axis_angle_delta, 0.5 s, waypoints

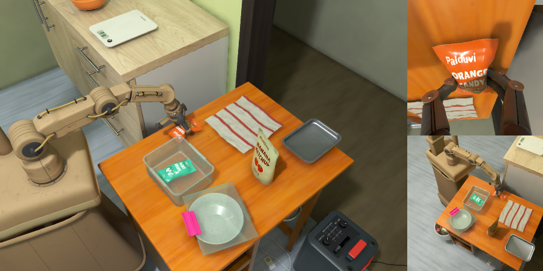R 541 114 792, 26 10 -96, -27 96 3, 39, tips 0 -31 122, 10 22 123, -10 22 123. Camera 291 -746 1773, 24 61 -76, 93 -37 -1

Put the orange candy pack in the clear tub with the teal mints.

position: -0.1 -0.2 1.9; rotation: 0.63 -0.06 -0.77 0.7; gripper: 3.6; thumb: 0.0 0.1 0.0; index: 0.0 -0.2 0.0; middle: 0.0 -0.1 0.0
